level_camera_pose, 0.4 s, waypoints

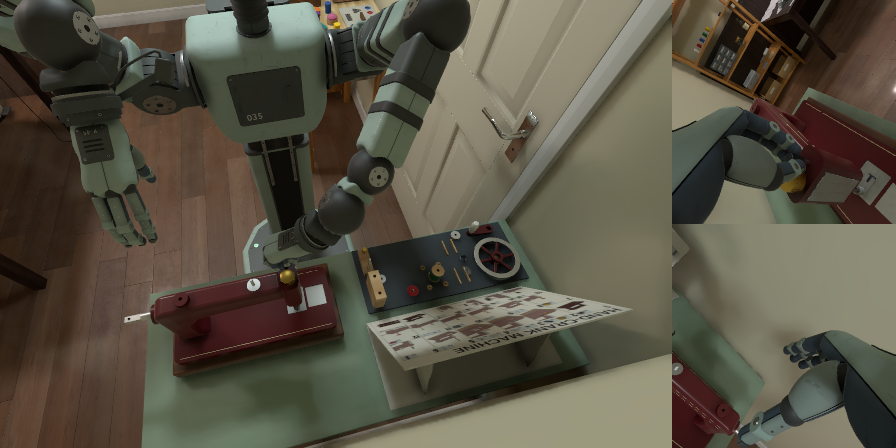R -248 371 262, 0 100 0, 24 0 -97, 81, tips 13 -10 103, 18 89 104, 3 90 105, -11 90 102. L -97 594 286, -4 100 -4, 100 5 6, 4, tips 13 -31 104, 19 -46 105, 5 -47 105, -9 -37 47. Base. Camera 849, 0 85 53, 100 0 0
R438593315500600500524500403081t500500500i500500500m500500500r500500500 L476649322496600496600505506004t500500500i500500500m500500500r500500500 B500500500

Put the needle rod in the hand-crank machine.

L476648322496600496600504506007t501502500i500498500m500499500
